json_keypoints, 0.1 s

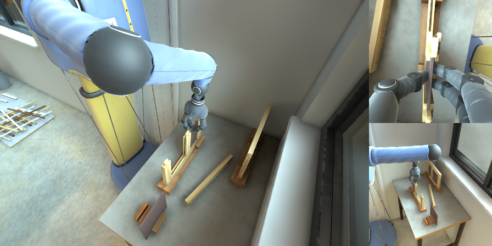R 554 26 201, -7 -2 -100, -98 -16 8, 2, tips 0 -14 176, 15 11 178, -15 11 178. Base. Camera 922 -527 929, -42 55 -72, 79 62 2
{"arm": {"points": [563.0, 29.0, 320.5, 564.9, 27.9, 200.0, 543.1, 24.2, 201.7], "thumb": [0.0, -13.6, 176.3], "index": [15.2, 11.1, 178.3], "middle": [-15.2, 10.8, 178.3]}, "base": [0.0, 0.0, 0.000]}

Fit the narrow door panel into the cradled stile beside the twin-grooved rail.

{"arm": {"points": [563.0, 29.1, 319.7, 567.1, 28.3, 199.1, 541.0, 23.9, 201.1], "thumb": [0.0, -16.6, 175.3], "index": [15.2, 14.1, 177.3], "middle": [-15.2, 13.8, 177.3]}}
